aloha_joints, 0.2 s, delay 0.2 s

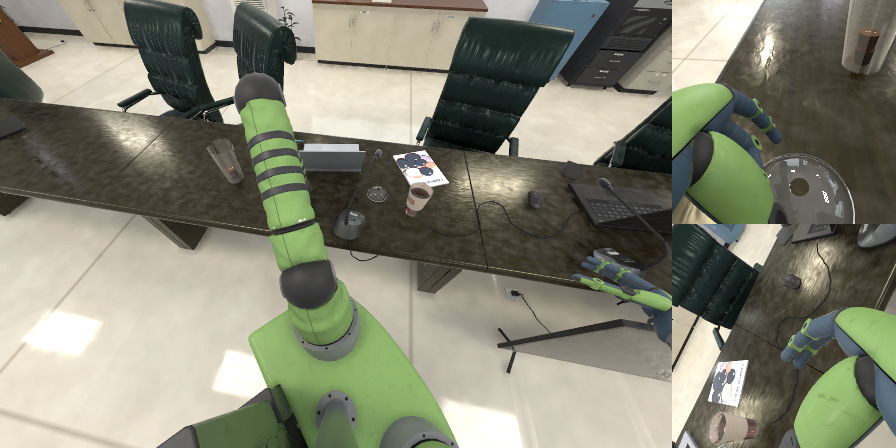R joints 2 16 -2 123 83 32 -35, 581 -93 1124, -1 95 -31, 91 -12 -40, 118, tips 15 -28 141, 23 110 144, 6 110 144. L joints 68 32 1 124 61 -50 32, 186 768 794, 21 45 -87, 91 -42 0, 77, tips 15 23 143, 15 -106 144, 6 -34 80. Torso joints 493. Camera 12 60 1595, 32 46 -83, 83 -56 0
[1.179, 0.560, 0.010, 2.157, 1.060, -0.866, 0.553, 0.66, 0.015, 0.023, 0.143, 0.015, -0.106, 0.144, 0.006, -0.034, 0.080, 0.030, 0.280, -0.039, 2.155, 1.456, 0.559, -0.619, 1.00, 0.015, -0.028, 0.141, 0.023, 0.110, 0.144, 0.006, 0.110, 0.144, 0.493]

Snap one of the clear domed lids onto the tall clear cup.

[1.186, 0.635, 0.001, 2.104, 1.027, -0.870, 0.587, 0.66, 0.015, 0.024, 0.143, 0.015, -0.105, 0.144, 0.007, -0.034, 0.081, 0.030, 0.280, -0.039, 2.155, 1.456, 0.560, -0.619, 1.00, 0.015, -0.028, 0.141, 0.023, 0.110, 0.144, 0.006, 0.110, 0.144, 0.493]
